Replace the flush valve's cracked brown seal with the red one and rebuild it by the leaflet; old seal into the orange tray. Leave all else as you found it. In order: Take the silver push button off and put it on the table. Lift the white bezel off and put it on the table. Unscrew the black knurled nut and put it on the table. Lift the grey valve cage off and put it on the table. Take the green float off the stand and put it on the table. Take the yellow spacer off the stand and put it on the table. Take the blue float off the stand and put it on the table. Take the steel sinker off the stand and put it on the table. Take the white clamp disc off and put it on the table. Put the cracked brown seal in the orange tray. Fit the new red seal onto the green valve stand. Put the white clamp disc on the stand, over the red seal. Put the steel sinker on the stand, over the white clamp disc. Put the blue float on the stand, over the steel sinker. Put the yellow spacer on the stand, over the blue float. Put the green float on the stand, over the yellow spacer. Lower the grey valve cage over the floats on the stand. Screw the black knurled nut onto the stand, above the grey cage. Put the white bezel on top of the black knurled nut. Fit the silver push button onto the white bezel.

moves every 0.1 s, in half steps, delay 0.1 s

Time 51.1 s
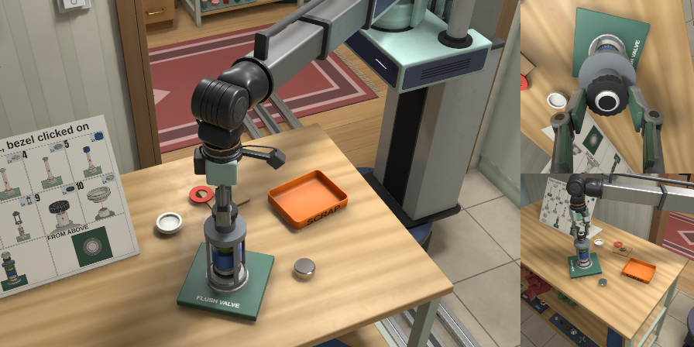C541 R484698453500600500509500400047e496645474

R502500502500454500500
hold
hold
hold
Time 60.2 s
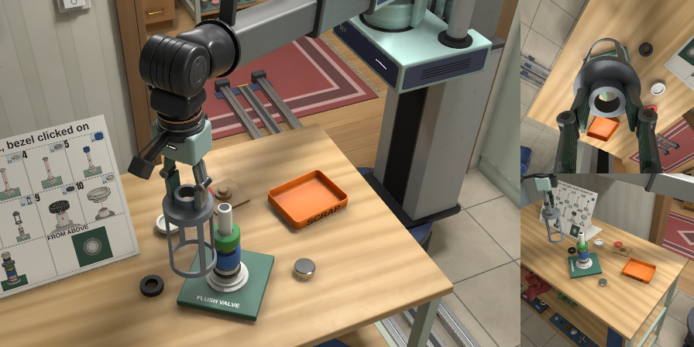C541 R471667425500600500412500547038e482616446

R490636479
R494636489
R497634494
R500626498
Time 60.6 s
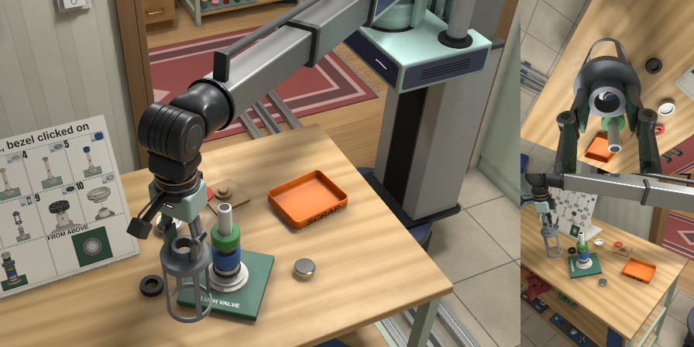C541 R469691420500600500412500547038e480638442

R500604500
R500578500
R500546500
R500524500
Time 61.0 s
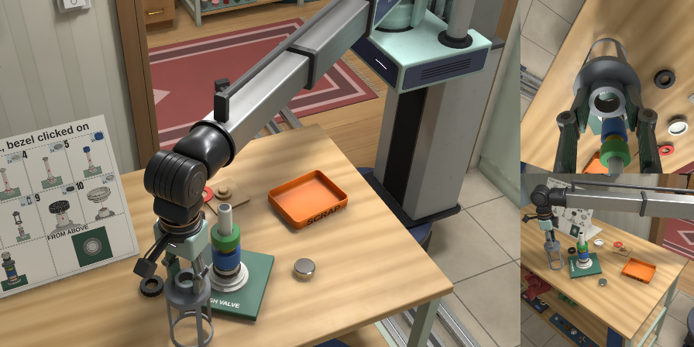C541 R469710420500600500412500547038e480655442

hold
hold
hold
R500502500500500500519
hold
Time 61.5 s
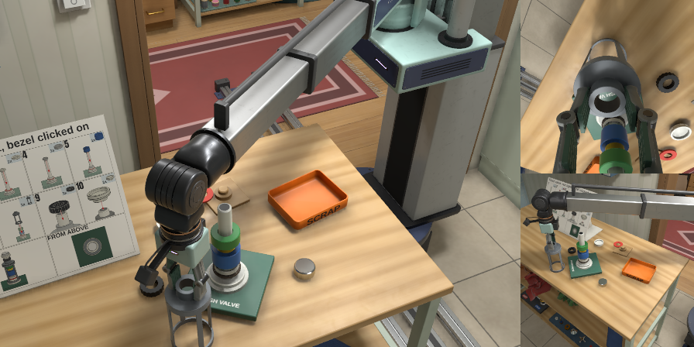C541 R469713420500600500412500547038e480658442

hold
hold
R500488500
R500468500
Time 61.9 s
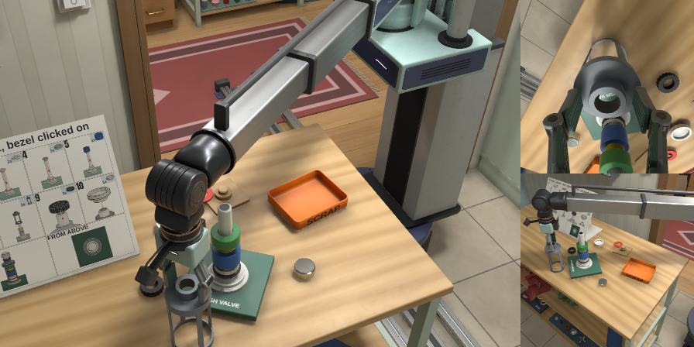C541 R469713420500600500412500547057e480658442

R506452511496500503519
R516448532489500506500
R527458556480500512500
R536476575470500516500
